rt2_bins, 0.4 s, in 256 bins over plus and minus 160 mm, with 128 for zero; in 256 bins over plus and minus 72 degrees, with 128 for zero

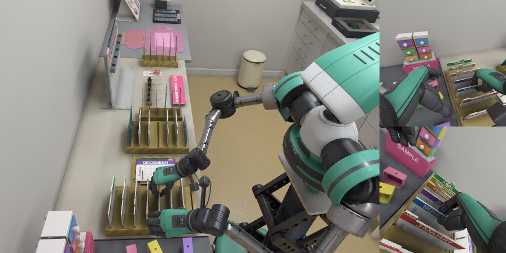R 562 -41 73, 15 -2 -99, 98 -9 15, 0, tips 14 39 124, 24 53 126, 6 53 126, -10 40 61, -21 40 55. L 547 114 171, 0 -56 -83, -100 0 -1, 96, tips 15 12 123, 21 -106 124, 4 -106 125, -13 -107 122, -28 -104 102. Base. Camera 640 632 1001, -18 -73 -65, -98 16 9

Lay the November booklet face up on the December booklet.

0 128 128 170 129 128 127 255 129 128 127 128 128 128 128 128 128 128 129 126 128 128 126 128 128 128 128 128 128 0 128 128 128 128 128 128 128 128 128 128 128 128 128 128 128 128 128 128
